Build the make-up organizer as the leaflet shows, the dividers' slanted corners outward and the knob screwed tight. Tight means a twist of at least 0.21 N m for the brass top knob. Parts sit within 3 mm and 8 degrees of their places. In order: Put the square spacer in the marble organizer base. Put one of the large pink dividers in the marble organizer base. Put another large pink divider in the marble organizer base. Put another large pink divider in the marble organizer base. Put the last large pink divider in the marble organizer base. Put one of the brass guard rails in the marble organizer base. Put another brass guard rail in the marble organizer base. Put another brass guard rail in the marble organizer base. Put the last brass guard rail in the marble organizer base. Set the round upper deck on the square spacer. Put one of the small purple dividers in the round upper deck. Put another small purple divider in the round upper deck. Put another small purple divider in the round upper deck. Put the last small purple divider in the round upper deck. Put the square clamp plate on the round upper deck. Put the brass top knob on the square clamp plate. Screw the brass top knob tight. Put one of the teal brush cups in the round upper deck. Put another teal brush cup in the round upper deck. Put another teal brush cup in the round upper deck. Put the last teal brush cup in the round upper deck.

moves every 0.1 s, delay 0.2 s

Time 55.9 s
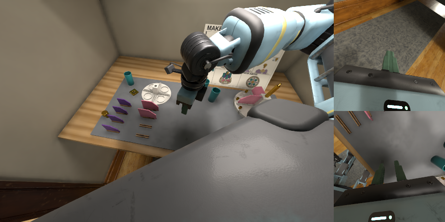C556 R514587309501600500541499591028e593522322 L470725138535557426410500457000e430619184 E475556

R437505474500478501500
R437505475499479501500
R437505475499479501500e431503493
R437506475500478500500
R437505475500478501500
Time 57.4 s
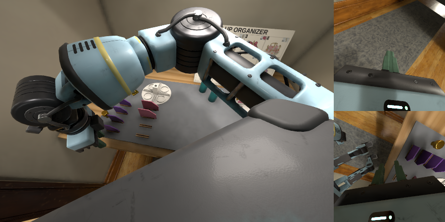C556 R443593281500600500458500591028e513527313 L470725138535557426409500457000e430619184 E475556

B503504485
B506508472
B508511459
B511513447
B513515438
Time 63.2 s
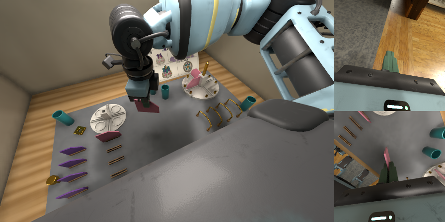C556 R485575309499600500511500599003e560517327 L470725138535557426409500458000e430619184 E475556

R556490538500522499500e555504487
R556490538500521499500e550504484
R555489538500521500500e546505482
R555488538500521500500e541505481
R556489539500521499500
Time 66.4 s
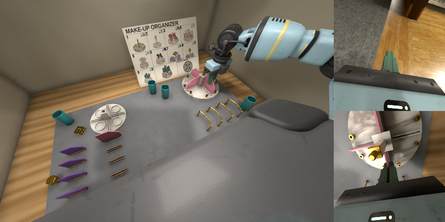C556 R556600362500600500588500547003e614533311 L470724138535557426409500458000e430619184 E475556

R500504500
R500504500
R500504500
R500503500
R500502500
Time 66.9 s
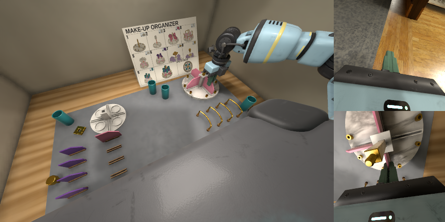C556 R556603362501600500588499547003e613534312 L470724138535557426409500458000e429619184 E475556

hold
hold
R500500500500500500511
hold
hold
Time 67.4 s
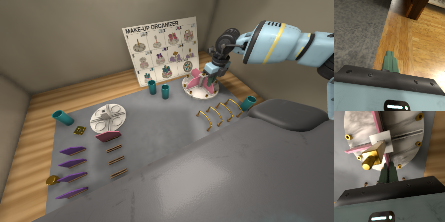C556 R556603362501600500588499547004e613534312 L470724138535557426409500457000e430619184 E475556

hold
R500499500
R500489500
R500475500
R494459496500498500500
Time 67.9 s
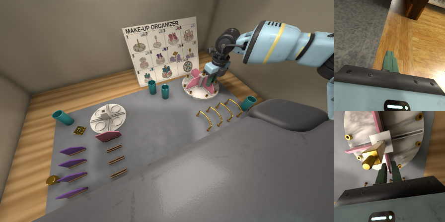C556 R556603362501600500588499547014e613534312 L470724138535557426409500458000e430619184 E475556

R486450491500495500514e497484501
R471461483500489500500e490484505
R454482474500483500500e481488512
R444499467499480500500e474493517
R442504466499479500500e469494519
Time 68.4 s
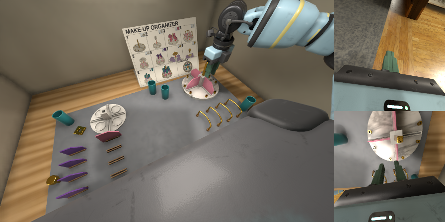C556 R547583357500600500582500557028e612528312 L470725138535557426410500457000e430619184 E475556

R443505466500479500500e464494519
R443506466500479500500e459495519
R442506466500479500500e453496519
R442505467500479500500e450497516
R443505467500479501500e448498513
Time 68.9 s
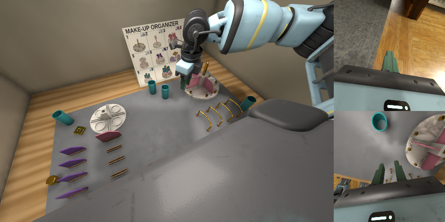C556 R516585338501600500553500585028e594525322 L470724138535557426409500457000e429619184 E475556

R443505466499478501500e444499509
R442504466500479500500
R443505467500479500500
R442506466500479501500
R443505467500479501500
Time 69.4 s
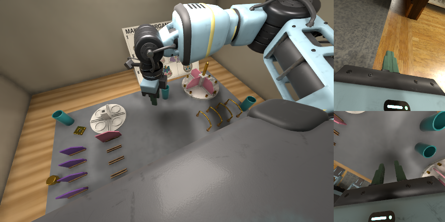C556 R484588320501600500516500599028e564524328 L470725138535557426409500457000e430619184 E475556

R442505466500479501500e438502486
R442505466500479501500
R446505468500480500500
R450507471500481500500
R462511479500486501500
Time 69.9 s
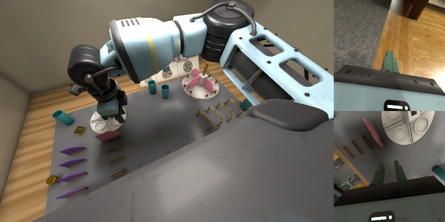C556 R453591301500600500476500597028e530526323 L470725138535557426409500457000e430619184 E475556

R476515486500491501500
R488515494500496501500
R496511499
R500506501
R500502501500500500500
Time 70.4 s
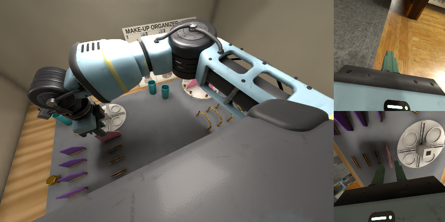C556 R438597292500600500458500591028e512531313 L470725138535557426409500457000e430619184 E475556

hold
hold
hold
R501511501
R501521501
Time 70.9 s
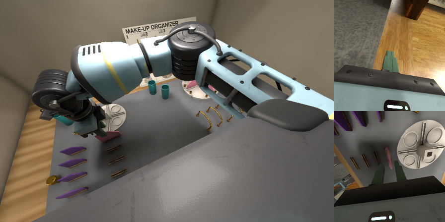C556 R438598292500600500458500591028e512532313 L470725138535557426409500458000e430619184 E475556

R500522500500499500500
R500518500
R500510500
hold
hold
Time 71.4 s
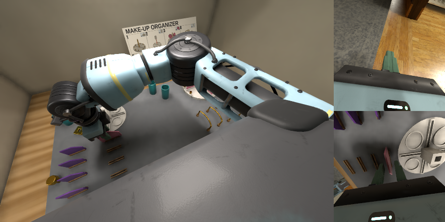C556 R439607292500600500457500591028e512537313 L470725138535557426409500458000e430619184 E475556

R500500500500500500472
hold
hold
hold
hold
hold
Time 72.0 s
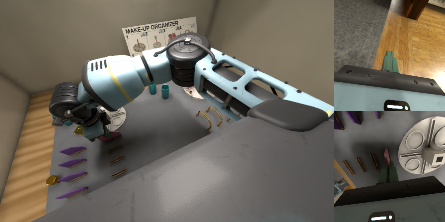C556 R438607292500600500457500591004e512538313 L470725138535557426409500458000e430619184 E475556

R500485500
R501468500
R504452503
R511445507
R526452518
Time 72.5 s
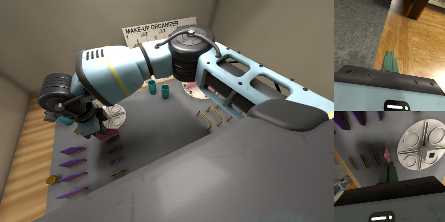C556 R439598293500600500458500591003e512534313 L470725138535557426409500458000e430619184 E475556

R542466530e543478521
R551478537500499500500
R553484538
R554487538
R554487538
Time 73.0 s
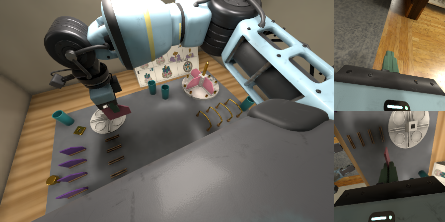C556 R458578306499600500457499590003e530521322 L470725138535557426409500457000e430619184 E475556

R554487539500499499500
R554487539e554495502
R554486539
R553486538
R553486538500499500500
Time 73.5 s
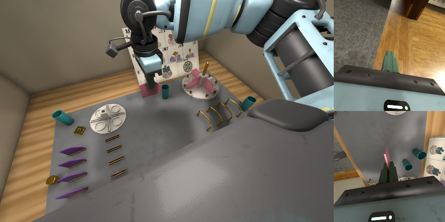C556 R487571327499600500456500590003e561519327 L470724138535557426409500458000e430619184 E475556

R554486539
R554486539e538500490
R553486538e534500489
R553486538500499499500e529500489
R553487538e525499489
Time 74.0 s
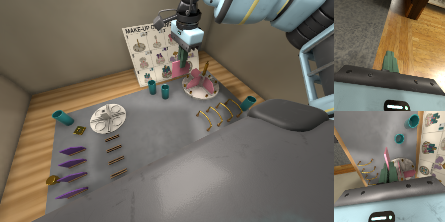C556 R516563348499600500455500589003e586521324 L470725138535557426409500458000e429619184 E475556

R553486538501499500500
R554486539
R554486539
R552490538
R546507534500499499500
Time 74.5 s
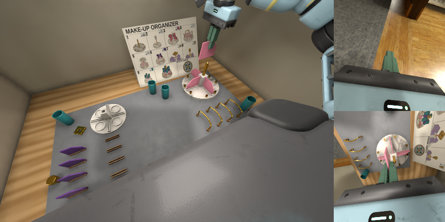C556 R545556369499600500454500589003e599521319 L470725138535557426409500458000e430619184 E475556

R537527528
R521548516
R507562506501500500500e511520498
R500565501
R498561500
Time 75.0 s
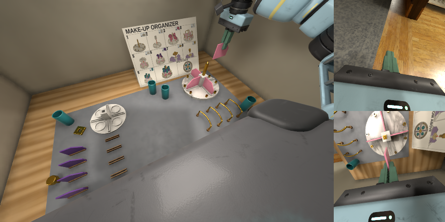C556 R564569383500600499453501588003e602526318 L470725138535557426409500457000e430619184 E475556

R499551500
R499538500
R499524500
R499514500
R500506500
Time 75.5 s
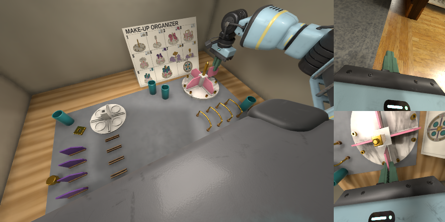C556 R564596383499600500453500588003e605535317 L470725138535557426409500457000e430619184 E475556

hold
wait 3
R499500500
R498502499
R496503498
R496504497499500499500
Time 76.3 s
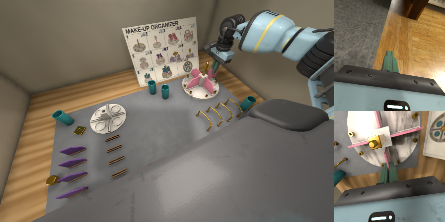C556 R564599383499600500453500588003e605537317 L470725138535557426409500458000e430619184 E475556

R497504498
R498505499
R499505500
R500505500
R500505500
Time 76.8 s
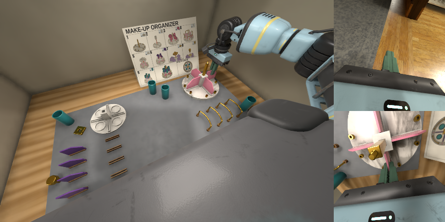C556 R562601382500600499453501588003e604538318 L470725138535557426409500458000e430619184 E475556

R500505500
R500505500
hold
hold
R500500500500500500511
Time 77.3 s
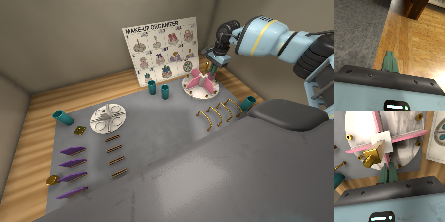C556 R562603382500600499453501588003e604539318 L470725138535557426409500457000e430619184 E475556

hold
hold
R500490500
R500474499
R498456493500496500500e506482496
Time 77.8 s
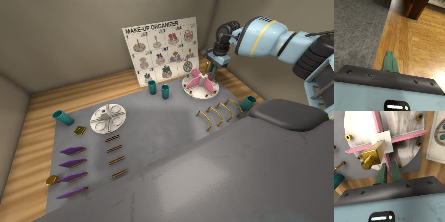C556 R562604382500600499453501588014e604539318 L470725138535557426409500457000e430619184 E475556

R496443485500491500514
R493440474500484500500
R491448463500476500500
R488472452500469500500
R485501442500463500500
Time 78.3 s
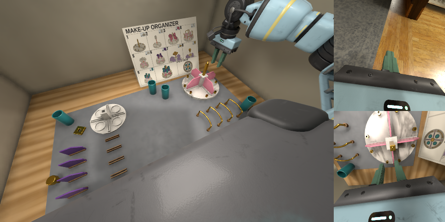C556 R560580376500600500441500581028e608530315 L470724138535557426409500458000e430619184 E475556

R483521437500460499500
R483528436499459500500e518507485
R483530436499459500500
R483530435499459500500
R484531439499461500500
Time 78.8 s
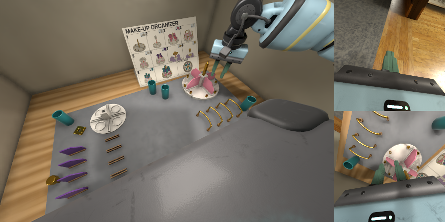C556 R553580346501600501404500527028e619532307 L470725138535557426409500458000e430619184 E475556

R485532446499465500500
R489533460499475500500
R494533477499486501500
R497526491499494501500
R499516497
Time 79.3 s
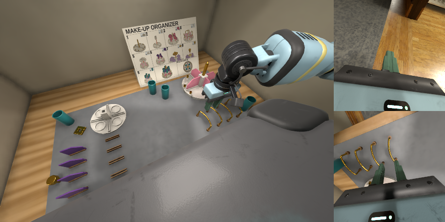C556 R545596316501600501407501463028e621537305 L470725138535557426409500457000e430619184 E475556

R500508500
R500503500500500500500
hold
hold
hold
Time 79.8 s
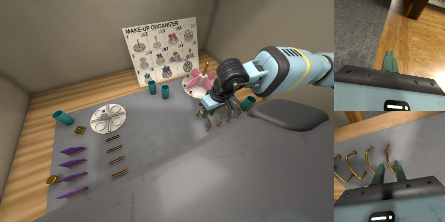C556 R544604314500600500409500458028e620539305 L470725138535557426409500457000e430619184 E475556

R500511499e500500501
R501522498e497503502
R501523499
R501519500
R500511500
hold
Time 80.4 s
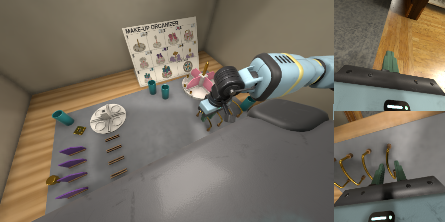C556 R544611313500600500409500458028e620540306 L470724138535557426409500458000e430619184 E475556

hold
R500499500500500500472
hold
hold
hold
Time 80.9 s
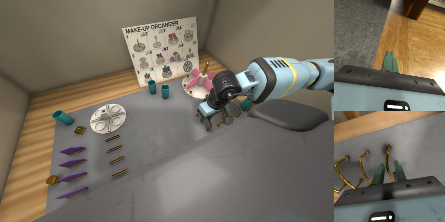C556 R545614313500600500409500458021e619541306 L470724138535557426409500457000e430619184 E475556

hold
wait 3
R500494500
R500486500
R500476500
R500468501500501500500
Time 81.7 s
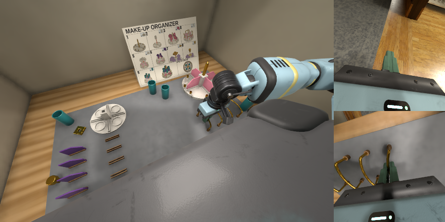C556 R544613313500600500409500458005e620541306 L470724138535557426409500458000e430619184 E475556

R500456505500509500500
R500452511500519500500
R499467519499532500500e497488503
R498485526499544500500e493492506
R498496528500549499500e492497508
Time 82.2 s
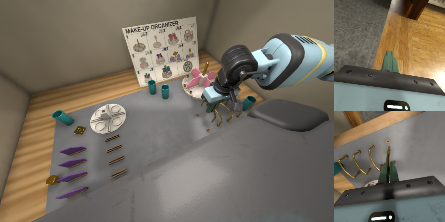C556 R544593316500600501404500471005e621536305 L470725138535557426409500457000e430619184 E475556

R498500529500549499500e492499508
R498500529500549500500e493499507
R499500529500549500500e492498507
R498500529500549500500
R498500528500549500500
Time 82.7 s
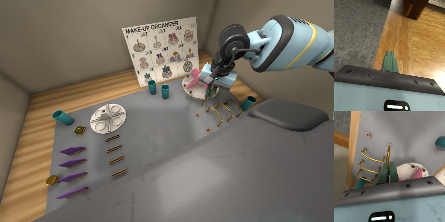C556 R543590330501600499416501555005e617534308 L470725138535557426409500457000e430619184 E475556

R498500528500550500500
R499502528500549500500
R498512525500544500500e491500507
R499524521500536499500
R499529513501522500500
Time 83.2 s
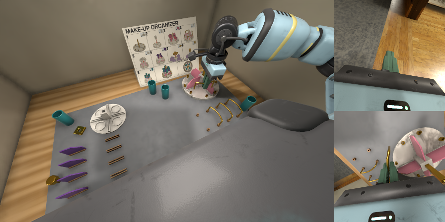C556 R542590346500600498493502600005e612534313 L470725138535557426409500458000e430619184 E475556

R500528505501509500500
R500519501
R500511500500500500500
R500505500
R500501500
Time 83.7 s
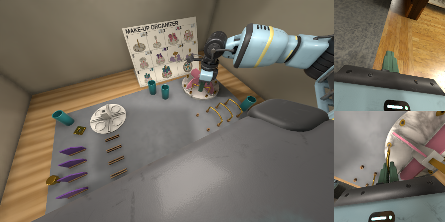C556 R542603352500600499529501596005e608537315 L470725138535557426409500457000e430619184 E475556

hold
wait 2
R500501500
R499503500
R499505501
R499506501
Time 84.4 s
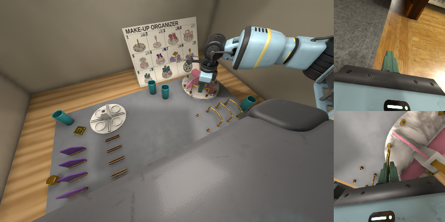C556 R542604352500600499529501596005e608538315 L470725138535557426409500457000e430619184 E475556

R500505500
R500504500
R500504500
R500505500
R500506500
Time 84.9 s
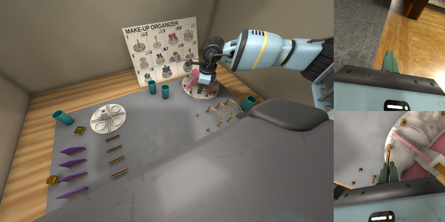C556 R542607352500600498529501596005e608538316 L470725138535557426409500458000e430619184 E475556

R500505500
R500504500
hold
hold
R500500500500500500512
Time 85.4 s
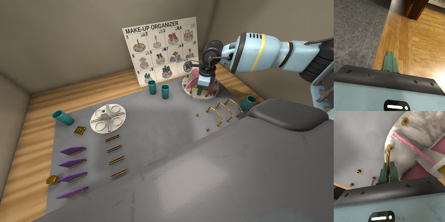C556 R542610352500600498529501596005e608539316 L470725138535557426409500458000e430619184 E475556

hold
hold
R500491500
R500475500
R505458498500503500500
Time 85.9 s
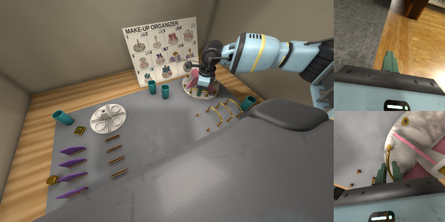C556 R542610352500600498529501596017e608539316 L470725138535557426409500457000e430619184 E475556

R512447494500507500512e512482491
R528458486500516500500e525486480
R548483478500526500500
R560503473500533500500
R563509472500535500500
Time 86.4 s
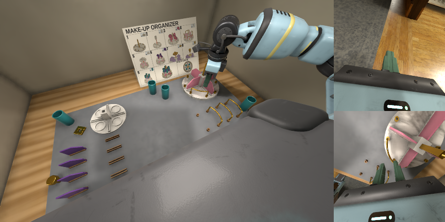C556 R548590349500600499541501591029e615533311 L470725138535557426409500457000e430619184 E475556

R559513473500532500500
R553517476500529500500
R539521483500522499500
R522526490500513499500
R508524496
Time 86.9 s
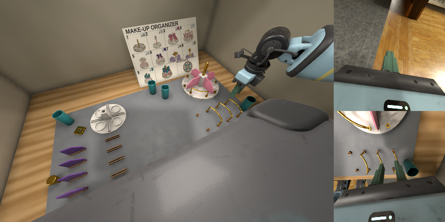C556 R579594335499600500585501553029e637538283 L470725138535557426409500458000e430619184 E475556

R502515499500501500500
R501507500
hold
hold
hold
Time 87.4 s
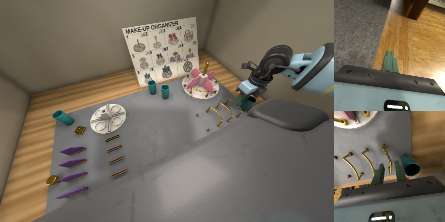C556 R585604332500600500591500542029e639539277 L470725138535557426409500458000e430619184 E475556

hold
R500511500
R500522499e497503503
R500525499e498503503
R500519501500500500500e497503503
R500510500
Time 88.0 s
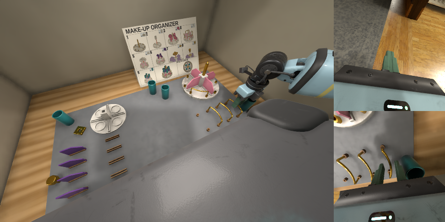C556 R585610332500600500591500542029e639539278 L470724138535557426409500458000e430619184 E475556

R500504500
hold
R500500500500500500471
hold
hold
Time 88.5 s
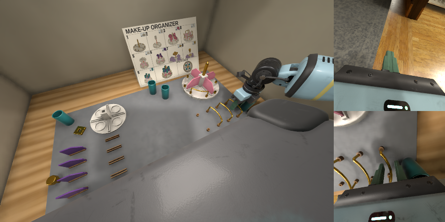C556 R585614332500600500591500542029e638540279 L470725138535557426409500457000e430619184 E475556

hold
hold
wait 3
R500493500
R500484500
R500473500
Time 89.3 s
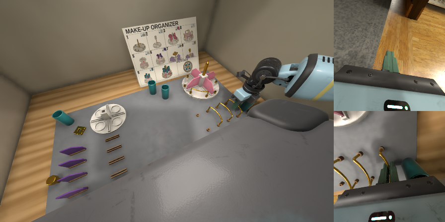C556 R585614332500600500591500542005e638540279 L470725138535557426409500458000e430619184 E475556

R499463500500499500500
R493451506500492500500
R485444513500483500500
R472450523500468499500
R461461532500455499500
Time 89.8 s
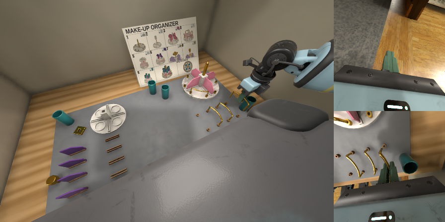C556 R584597333500600501588500547005e639539278 L470725138535557426409500458000e430619184 E475556

R455467537500449499500
R455469538500448500500e462483549
R455470538501448500500e459480543 Le500500500
R456470537501448500500e456480539
R456474536501448500500e453483535
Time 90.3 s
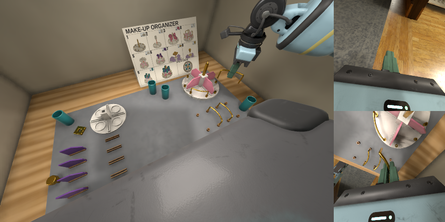C556 R564576350500600500529500596005e624533302 L470725138535557426409500457000e430619184 E475556

R456479537501448500500
R457499536501450500500
R459521535501452501500
R465543530501459501500
R473556524501467500500
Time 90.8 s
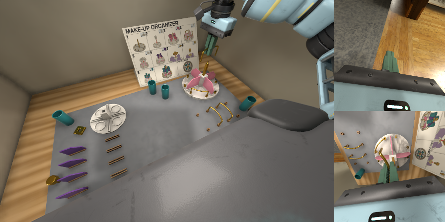C556 R540564370500600500438500578005e598525320 L470725138535557426409500458000e430619184 E475556

R481563518501476500500
R487561513501484500500e484523505
R494551507501491501500e493518502
R498538503501496501500
R501525500501499500500
